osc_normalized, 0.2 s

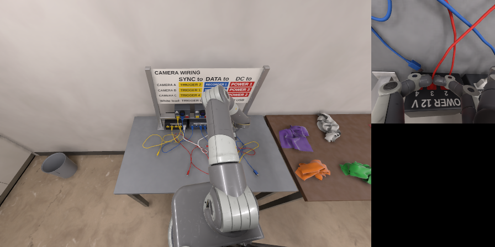R 641 -283 40, 44 6 -90, 4 100 8, 0, tips 0 -14 157, 30 126 156, 0 9 159, -30 126 155. Base. Camera 13 146 987, 61 -9 -79, -14 -99 0

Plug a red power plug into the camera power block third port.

[-0.043, 0.005, -0.002, 0.000, 0.000, 0.000, 1.00, 0.000, -0.158, 0.081, 0.000, -0.007, 0.007, 0.000, 0.199, 0.110, 0.000, -0.007, 0.013, 0.000, 0.000, 0.000]
